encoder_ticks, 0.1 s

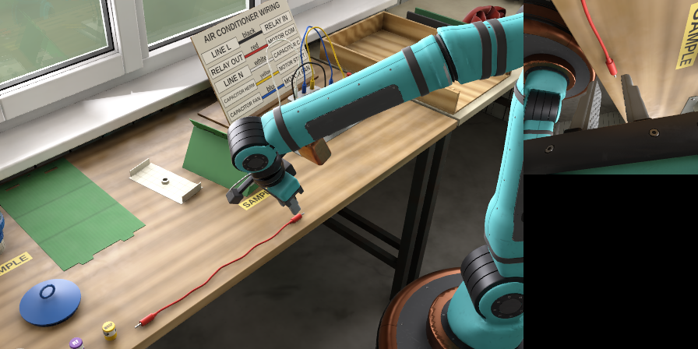R joints -37 0 118 -17 84 146, 478 236 62, -11 -44 -89, 97 -23 0, 27. Base. Camera -52 1072 885, 47 -65 -60, -81 -58 0
1625,2046,3385,1856,3008,3705,27,0,0,2048

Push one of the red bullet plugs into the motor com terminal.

1608,2075,3387,1803,3061,3716,26,0,0,2048
